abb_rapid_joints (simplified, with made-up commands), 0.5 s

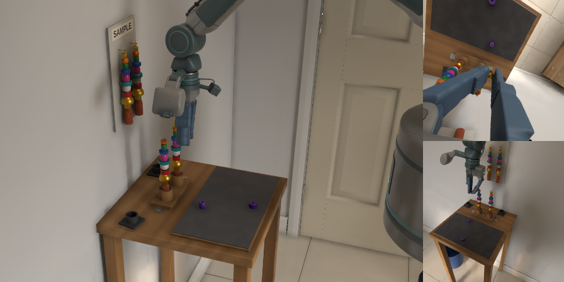R joints -16 54 83 9 44 -10, 639 198 1004, -3 11 -99, -31 94 11, 11. Torso joints 364. Base. Camera -44 1178 1609, 47 -76 -45, -85 -53 1
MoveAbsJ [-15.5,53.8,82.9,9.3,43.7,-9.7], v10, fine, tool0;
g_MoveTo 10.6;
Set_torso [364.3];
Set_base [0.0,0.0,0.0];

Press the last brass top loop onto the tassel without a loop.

MoveAbsJ [-14.2,58.5,67.0,9.3,56.2,-20.0], v150, fine, tool0;
g_MoveTo 7.9;
Set_base [-0.1,0.0,0.0];
